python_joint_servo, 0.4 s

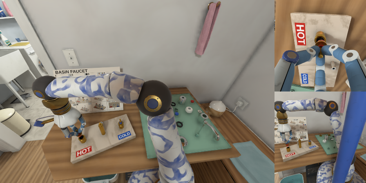R joints -12 29 63 84 -25 83 86, 324 380 125, 0 1 -100, 98 -20 0, 4, tips 0 -9 147, 10 6 146, -8 5 147. Torso joints 374. Base. Camera 25 139 570, 77 -11 -62, -14 -99 0
arm.servo_j([-0.210, 0.497, 1.096, 1.460, -0.441, 1.445, 1.509])
arm.gripper.move(0.004)
arm.move_thumb(0.000, -0.009, 0.147)
arm.move_index(0.010, 0.006, 0.146)
arm.move_middle(-0.008, 0.005, 0.147)
torso.move(0.374)
base.move(0.000, 0.000, 0.000)

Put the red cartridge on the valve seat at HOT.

arm.servo_j([-0.206, 0.496, 1.096, 1.473, -0.441, 1.427, 1.509])
arm.gripper.move(0.000)
arm.move_thumb(0.000, -0.004, 0.144)
arm.move_index(0.005, 0.004, 0.144)
arm.move_middle(-0.002, 0.000, 0.143)
